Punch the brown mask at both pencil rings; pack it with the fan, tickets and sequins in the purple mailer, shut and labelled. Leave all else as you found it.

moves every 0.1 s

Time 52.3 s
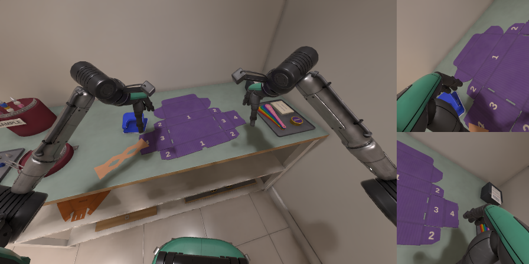C547 R546575346500600499505501600096t515488623i521606624m504606625r487607622l472604602e600568270 L451580343499600501495501400096t515512623i521394624m504394625r488393622l472396602e400577265 E503537

hold
E497508
E491523
E485537
E486535
hold
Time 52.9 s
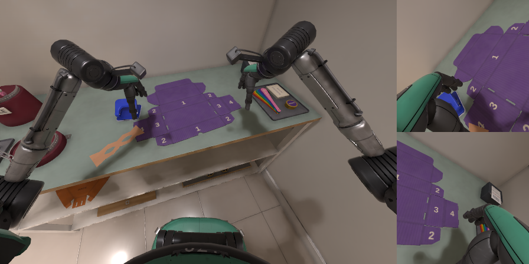C553 R541573349500600499501501600096t515488623i521606624m504606625r487607622l472604602e598566275 L446578342499600501499501400096t515512623i521394624m504394625r488393622l472396602e399575262 E501544

hold
hold
hold
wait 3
R500495499 L500496500
R500487499501500500500e492497498 L500487499e503492499
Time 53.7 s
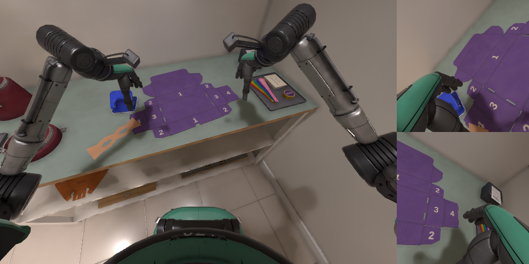C556 R539572350500600499499501600096t515488623i521606624m504606625r487607622l472604602e597565278 L444577342499600500501500400096t515512623i521394624m504394625r488393622l472396602e398574262 E500546

R500478499e487492495 L500478499501500500500e506483497
R501473499e486485494 L500473499e507478496
R501476499e487485495 L500476498e506479497
R500482500e487487495 L500481500e506481496
R500489502e489490493 L500490501499500500500e506484494
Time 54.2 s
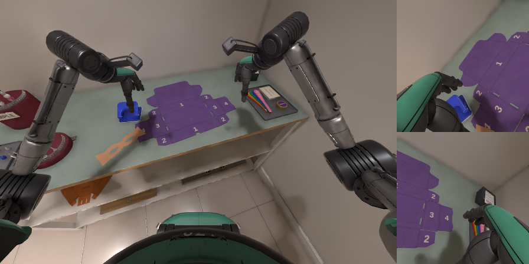C553 R539572355500600500499500600096t515488623i521606624m504606625r487607622l472604602e590571281 L444577347499600501500501400096t515512623i521394624m504394625r488393622l472396602e402577266 E500546

R500498501499500500500e491497494 L500498501e504493495
Re495502498
R500502500
hold
hold
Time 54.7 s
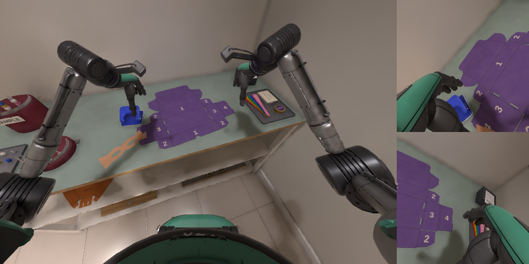C552 R539575356500600499499501600096t515488623i521606624m504606625r487607622l472604602e588574280 L444580348499600501500501400096t515512623i521394624m504394625r488393622l472396602e403578265 E500546

B500501501
B498506505
B495514512
B492523520
B489532527
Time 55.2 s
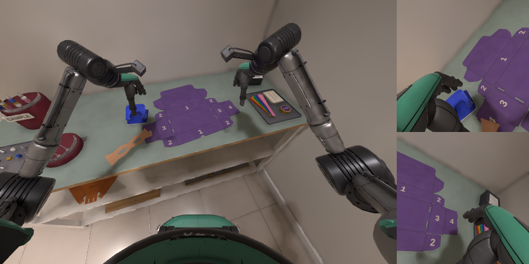C552 R539575356499600499499501600096t515488623i521606624m504606625r487607622l472604602e587574280 L444579348499600500500500400096t515512623i521394624m504394625r488393622l472396602e401578265 E500546

B486539533
B484544537
B483546541
B482548542
B482548542
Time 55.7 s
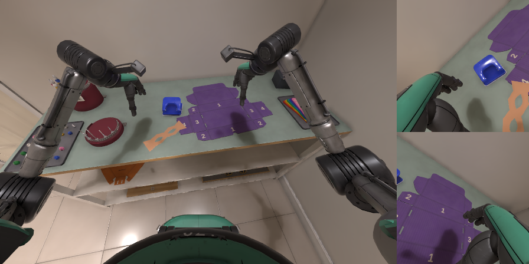C552 R539575356500600499499501600096t515488623i521606624m504606625r487607622l472604602e588574280 L444580348499600501500501400096t515512623i521394624m504394625r488393622l472396602e403578265 E500546

B483546540
B485542537
B487537532
B490530526
B492522520
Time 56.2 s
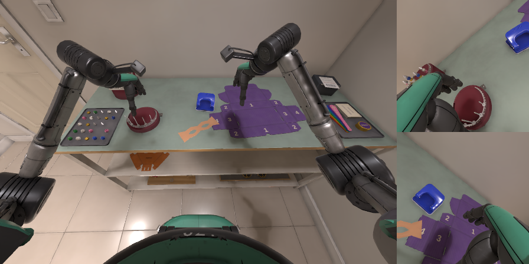C552 R539575357500600499499501600096t515488623i521606624m504606625r487607622l472604602e587574281 L444580348500600501500501400096t515512623i521394624m504394625r488393622l472396602e402578264 E500546

B495514512
hold
hold
hold
hold
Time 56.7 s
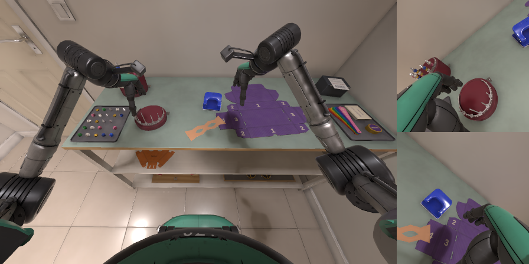C552 R539575356500600499499501600096t515488623i521606624m504606625r487607622l472604602e588574280 L444579348499600501500501400096t515512623i521394624m504394625r488393622l472396602e402578265 E500546

hold
hold
hold
hold
hold
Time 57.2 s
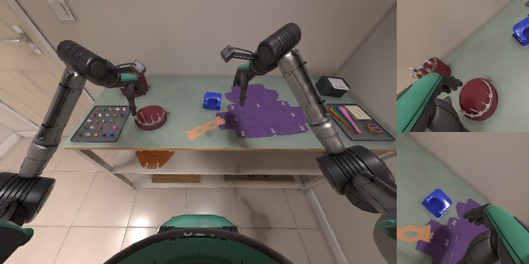C552 R539575356500600499499501600096t515488623i521606624m504606625r487607622l472604602e588574280 L444579348499600501500501400096t515512623i521394624m504394625r488393622l472396602e403578266 E500546

Rm500497500
Ri498500500m500480498r500487501l500497502
Ri496500500m500453483r500460494l502476507
Ri495500500m502445459r502440468l506444494
Rm503462455r503450451l507440465
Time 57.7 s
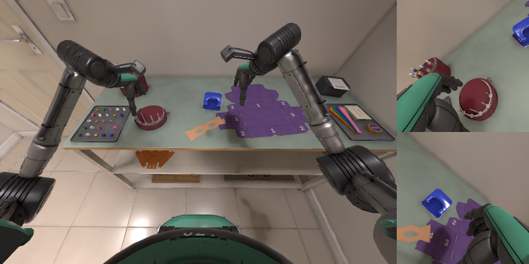C552 R539575356500600499499501600079t515488623i517606624m504558606r487563613l474574609e588574280 L444579348499600501500501400096t515512623i521394624m504394625r488393622l472396602e403578266 E500546

Ri498500500m502486468r503477455l504464454
Rl501492468
Rl500501486
Rt500501500i500499500r500500497l501501494 L501500500t500499500i500501500m500501500r500501500l500501500
R501504497503499500500t500506501i500493501 L514504502500509500500t500496501i500505501m500505500r500505500l500503502
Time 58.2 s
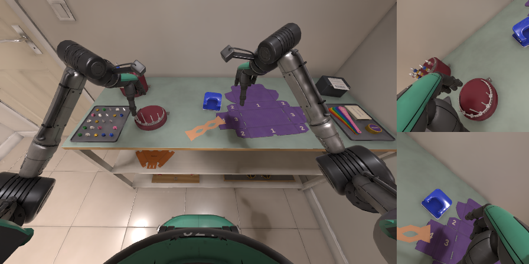C552 R539575356500600499499501600071t515488623i515605624m506544575r490540568l479539561e588574280 L444580348499600501500501400096t515512623i521395624m504394625r488393622l472396602e403578266 E500546

R503509494507497501500t500511501i500488501 L533511505500521500500t500495501i500506501r500505500
R505512492510496501500t500515501i500485501 L545515507500528500500t500492501i500507501m500505500r500505500
R505512491511496502500t500513500i500486500 L548516508500529500500i500506500m500505500r500505500l500503501
R504513491511496502500t500512500i500487500 L548516508500529499500t500495500i500505500m500505500r500505500l500503502
R504513491510496501500t500513500i500487500 L548516507500530499500t500496500i500504500m500505500r500505500
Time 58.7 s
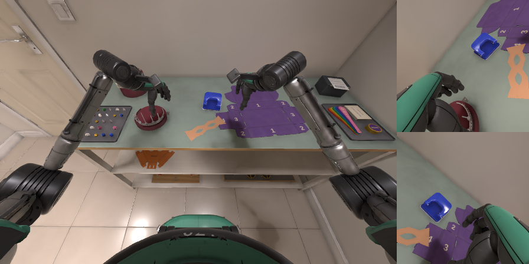C552 R541581354497599516493484598042t515507624i516584625m506544574r490540566l479539559e596580268 L465587352499600500456500410083t515502624i521405625m504402625r488402622l472401605e410580271 E500546

R504513491510495501500t500513500i500488500 L547516507501530499500t500495500i500505500m500505500r500505500l500499500
R504513491510495501500t500511500i500490500 L547516508501530499500t500495500m500505500r500505500l500501501
R504513491510496501500t500509500i500496500 L548516508500530499500t500495500i500504500m500505500r500505500l500502501
R504513491511496502500t500498500 L549516508500530499500t500495500i500505500m500505500r500505500l500503501
R504513491511496502500t500503499i500493499m500500499r500500499 L547517508500530499500t500495500i500505500m500505500r500505500l500503501
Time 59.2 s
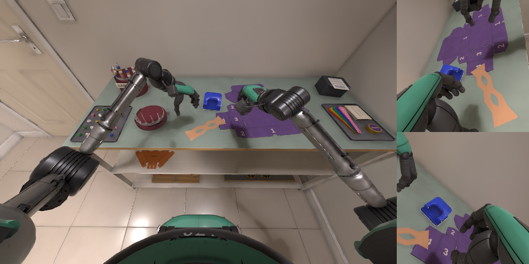C552 R543588350493594534486466593021t515521624i516571625m506544574r490540566l479539559e604583252 L491596356499600500415499447069t515495624i521412625m504410625r488410622l472403606e424578282 E500546

R504514491510496501500t500502500i500498500m500499500 L545518507501530499500t500496500i500505500m500505500r500505500
R504514492510496501500t500504500i500497500 L537523506501529499500t500496500i500505500m500505500r500505500l500504502
R503514492510495502500t500499500i500502500m500500501 L528530505500529499500t500496500i500505500m500505500r500505500l501508503
R504513491510495502500t500502500i500499500m500501500 L516539503500529499500t500496500i500505500m500505500r500505500l501512502
R504513491510496501500t499501500i499501500 L507544501501529499500t500496500i500505500m500505500r500505500l500508501
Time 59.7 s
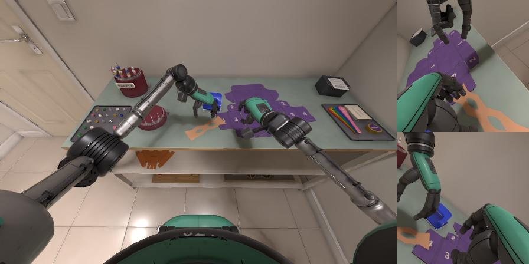C552 R545594347488587548481450585018t515523624i516569625m506543575r490540566l479539559e609583236 L507608359500600499400500493056t515489624i521419625m504417625r488417622l473410609e443571291 E500546

R502510494508497501500t500502500 L501534500501521500500t500496500i500505500m500505500r500505500l500504500
L499515500501510500500t500496500i500505500m500505500r500505500l500505500
L499503500t500496500i500505500m500505500r500505500l500505500
R500499500 Lt500496500i500505500m500505500r500505500l500504500
Lt500496500i500505500m500505500r500505500l500504500
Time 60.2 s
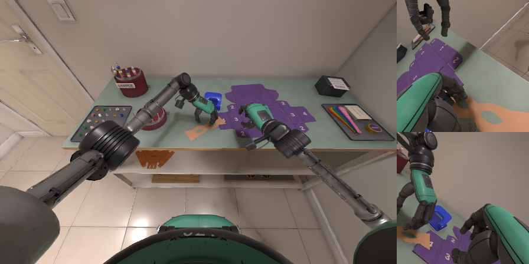C552 R546598345485582555479443579017t515525624i515569625m506544574r490540566l479539559e609583231 L508619359500600500402500518041t515483624i521428625m504426625r488426622l473421609e449568292 E500546

Lt500496500i500505500m500505500r500505500l500505500
Lt500496500i500505500m500505500r500505500
Lt500496500i500505500m500505500r500505500l500505500
R496503497501498500500 Lt500495500i500505500m500505500r500505500l500505500
R486512490503492501500 Lt500495500i500506500m500505500r500505500l500505500
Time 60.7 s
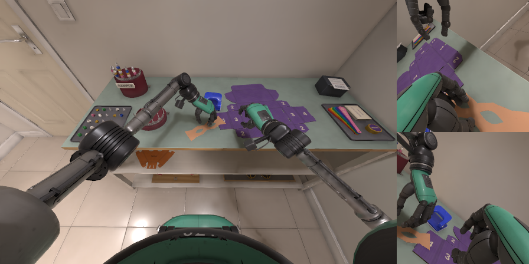C552 R545598345484582556478442579017t515525624i515569625m506544574r490540566l479539559e609583230 L508619359500600500402500517027t515477624i521436626m504434625r488434622l473429609e449568292 E500546

R477521483504486503500 Lt500495500i500506500m500505500r500505500l500505500
R475523479506484504500 Lt499495500i500506500m500505500r500505500l500505500
R477520478508485505500 Lt499495500i500506500m500505500r500505500l500505500
R479517476509487506500 Lt500495500i500506500m500505500r500505500l500505500
R482514475509489506500 Lt500495500i500506500m500505500r500505500l500505500
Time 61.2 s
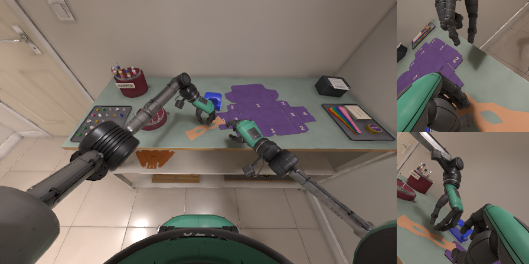C552 R533608335465573559465431564017t515525624i515569625m506544574r490540566l479539559e608584222 L508619359500600500402500517011t515469625i521445626m504442625r488442622l473436609e449568292 E500546

R485512475510492507500 Lt500495500m500505500r500505500l500505500
R488509475511494508500 Lt500495500i500503499m500505500r500505500l500505500
R492508474511496508500 Lt500494500m500505500r500504500l500505500
R496505474512498508500 Lt500494500l500505500
R499504473512500507500 Lt500494500l500504500
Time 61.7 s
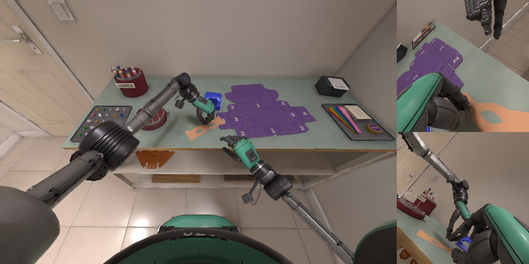C552 R527612321450554568470416545017t515525624i515569625m506544574r490540566l479539559e597588206 L508619359500600500402500517000t515461625i521449625m504449626r488448622l473444609e449568292 E500546

R502503473512502507500 Lt500496498i500502499m500501499
R506502473513505507500 Lt501491496i500506498m500502498
R508501476511506507500 Lt501494498i500504499m500501499
R505501486506503504500 Lt500496499
R501500496502501501500
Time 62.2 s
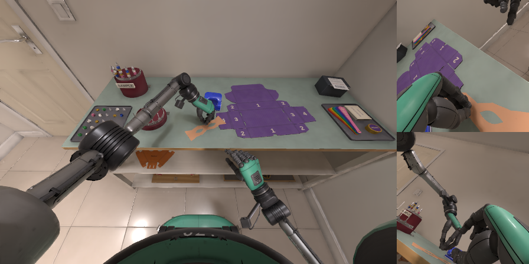C552 R530613310450535580482406530017t515525624i515569625m506544574r490540566l479539559e586588193 L508619360500600500402500517000t515459624i521449626m504450625r488449622l473447609e449568293 E500546

hold
hold
Lt501496499
hold
hold
hold
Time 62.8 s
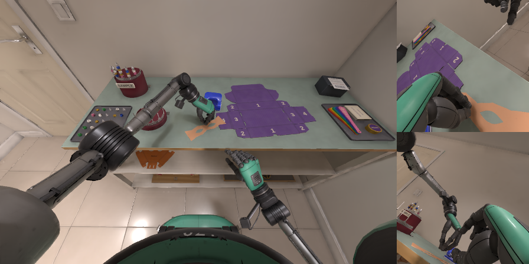C552 R529613310451534580482406529017t515525624i515569625m506544574r490540566l479539559e585588192 L508619360500600500402500517000t515459624i521449626m504450625r488449622l473447609e449568292 E500546

R500511500 L503509500
R500522500 L505517500
R500527500 L505522499
R500527500 L503520499
R499527500 L501513499
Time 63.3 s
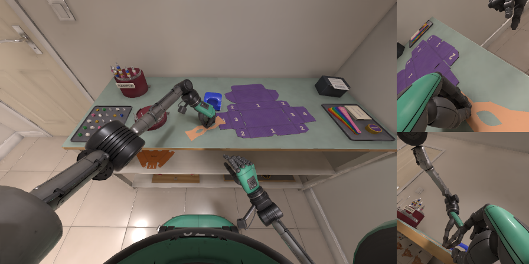C552 R529624310451534580482406529017t515525624i515569625m506544574r490540566l479539559e583591196 L510626360500600501402500517000t515459624i521450625m504450625r488449622l473447609e453568293 E500546

R499526501 Lt500494498i499505499m500502500r500504500l500504500
R500517502 Lt501487495i499508497m500504499
R501507502 Lt502483493i499510496m500505498
hold
hold
hold
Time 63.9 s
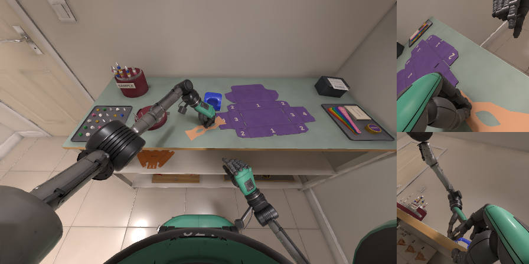C552 R529630310451534580482406529017t515525624i515569625m506544574r490540566l479539559e581593199 L510626360500600501402499517000t515458624i522452625m504453624r488453622l473451609e453568293 E500546

hold
R501501502
R502501503
hold
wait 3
R500499501 L501506497499487500500
